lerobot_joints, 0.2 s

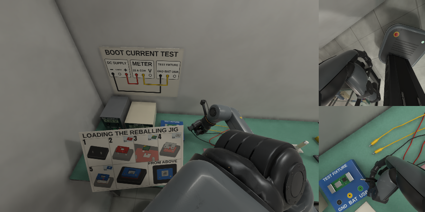R joints -40 23 42 112 -121 85 -98, 281 -459 848, 49 62 -62, -18 -62 -76, 0, tips 17 35 107, 25 56 108, 6 45 63, -13 42 57. L joints -40 36 -20 125 40 -100 81, 102 225 724, -66 -65 -39, 0 -52 85, 29, tips 17 -15 108, 27 -77 109, 6 -44 75, -13 -40 67. Torso joints 687. Base. Head -43 45. Camera 110 -56 1445, 52 -49 -70, -68 -73 0
{"right_j1.pos": -39.6, "right_j2.pos": 23.2, "right_j3.pos": 41.9, "right_j4.pos": 111.8, "right_j5.pos": -121.5, "right_j6.pos": 84.9, "right_j7.pos": -97.9, "right_grip.pos": 0, "right_thumb_x.pos": 16.8, "right_thumb_y.pos": 34.8, "right_thumb_z.pos": 107.0, "right_index_x.pos": 24.8, "right_index_y.pos": 56.4, "right_index_z.pos": 108.5, "right_middle_x.pos": 5.6, "right_middle_y.pos": 45.0, "right_middle_z.pos": 63.5, "right_ring_x.pos": -13.5, "right_ring_y.pos": 42.1, "right_ring_z.pos": 57.2, "left_j1.pos": -39.6, "left_j2.pos": 35.6, "left_j3.pos": -19.6, "left_j4.pos": 124.8, "left_j5.pos": 40.2, "left_j6.pos": -99.6, "left_j7.pos": 80.6, "left_grip.pos": 30, "left_thumb_x.pos": 17.4, "left_thumb_y.pos": -15.2, "left_thumb_z.pos": 108.3, "left_index_x.pos": 26.7, "left_index_y.pos": -77.0, "left_index_z.pos": 109.4, "left_middle_x.pos": 5.6, "left_middle_y.pos": -43.6, "left_middle_z.pos": 74.9, "left_ring_x.pos": -13.1, "left_ring_y.pos": -40.4, "left_ring_z.pos": 66.6, "t1.pos": 687.5, "forward.pos": 0.0, "left.pos": 0.0, "turn_left.pos": 0.0, "pan.pos": -42.9, "tilt.pos": 44.5}

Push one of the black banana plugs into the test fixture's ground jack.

{"right_j1.pos": -37.2, "right_j2.pos": 23.1, "right_j3.pos": 41.9, "right_j4.pos": 111.3, "right_j5.pos": -120.4, "right_j6.pos": 88.9, "right_j7.pos": -89.0, "right_grip.pos": 0, "right_thumb_x.pos": 18.5, "right_thumb_y.pos": 40.4, "right_thumb_z.pos": 104.7, "right_index_x.pos": 24.9, "right_index_y.pos": 51.4, "right_index_z.pos": 105.7, "right_middle_x.pos": 5.6, "right_middle_y.pos": 45.1, "right_middle_z.pos": 63.4, "right_ring_x.pos": -13.3, "right_ring_y.pos": 41.8, "right_ring_z.pos": 57.4, "left_j1.pos": -39.6, "left_j2.pos": 35.6, "left_j3.pos": -19.6, "left_j4.pos": 124.8, "left_j5.pos": 40.2, "left_j6.pos": -99.6, "left_j7.pos": 80.7, "left_grip.pos": 30, "left_thumb_x.pos": 17.5, "left_thumb_y.pos": -14.9, "left_thumb_z.pos": 108.6, "left_index_x.pos": 26.7, "left_index_y.pos": -77.3, "left_index_z.pos": 109.2, "left_middle_x.pos": 5.6, "left_middle_y.pos": -43.7, "left_middle_z.pos": 74.9, "left_ring_x.pos": -13.1, "left_ring_y.pos": -40.3, "left_ring_z.pos": 66.6, "t1.pos": 687.5, "forward.pos": 0.1, "left.pos": 0.0, "turn_left.pos": 0.0, "pan.pos": -42.8, "tilt.pos": 44.5}
